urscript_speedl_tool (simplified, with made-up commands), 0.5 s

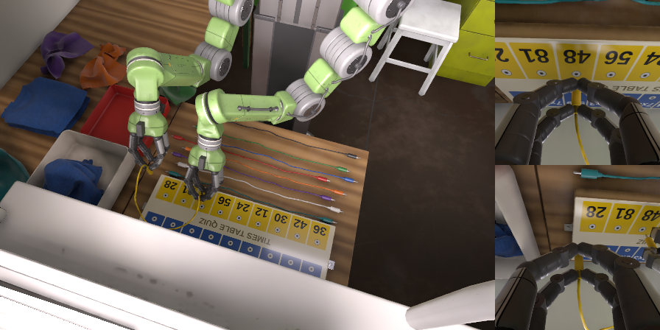R -246 781 438, -10 88 -46, 98 0 -20, 0, tips 18 -5 147, 18 7 147, -18 11 147, -18 -7 147. L -106 843 374, -15 85 -50, 95 0 -30, 0, tips 18 6 146, 18 -7 146, -18 -11 147, -18 8 146. Base. Camera 942, 2 88 48, 100 -2 0

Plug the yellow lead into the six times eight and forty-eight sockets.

right: speedl(in_tool([0.000, 0.000, 0.000, 0.00, 0.00, 0.00]), a=5)
right: rq_move(255)
right: set_thumb([0.000, 0.000, 0.000])
right: set_index([0.000, 0.000, 0.000])
right: set_middle([0.000, 0.000, 0.000])
right: set_ring([0.000, 0.000, 0.000])
left: speedl(in_tool([0.021, -0.001, 0.029, 0.01, -0.03, -0.01]), a=5)
left: rq_move(255)
left: set_thumb([0.000, 0.000, 0.000])
left: set_index([0.000, 0.000, 0.000])
left: set_middle([0.000, 0.000, 0.000])
left: set_ring([0.000, 0.000, 0.000])
set_base([0.000, 0.000, 0.000])
